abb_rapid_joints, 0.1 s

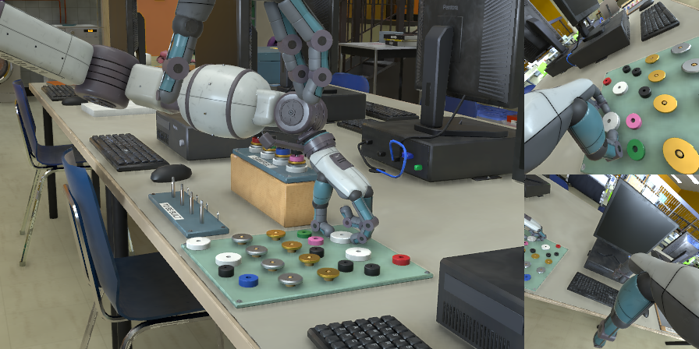R joints 83 90 -39 129 75 -72 41, 585 -420 342, 0 0 -100, 100 0 0, 119, tips 21 -14 152, 30 130 154, 6 130 155. L joints 89 32 -71 76 76 -48 -18, 861 71 -1, 3 -2 -100, -59 81 -3, 24, tips 24 -27 133, 25 -88 135, 8 -55 93. Torso joints 406. Base. Camera 459 -1159 428, 19 95 -23, 98 -20 1
T_ROB_R: MoveAbsJ [82.6,90.0,-39.3,128.8,74.9,-72.1,41.2], vmax, fine, tool0;
T_ROB_R: g_MoveTo 119.0;
T_ROB_R: Set_thumb [21.3,-13.6,151.9];
T_ROB_R: Set_index [29.9,129.6,153.6];
T_ROB_R: Set_middle [5.7,130.2,154.5];
T_ROB_L: MoveAbsJ [89.1,32.5,-70.6,76.2,75.8,-48.3,-18.4], vmax, fine, tool0;
T_ROB_L: g_MoveTo 23.6;
T_ROB_L: Set_thumb [23.9,-27.1,133.0];
T_ROB_L: Set_index [25.2,-87.5,135.2];
T_ROB_L: Set_middle [8.3,-54.5,92.8];
Set_torso [406.0];
Set_base [0.0,0.0,0.0];

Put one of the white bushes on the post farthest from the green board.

T_ROB_L: g_MoveTo 18.7;
T_ROB_L: Set_thumb [24.0,-29.9,132.3];
T_ROB_L: Set_index [25.2,-84.9,134.2];
T_ROB_L: Set_middle [8.3,-53.5,89.3];
Set_base [0.0,0.2,0.0];
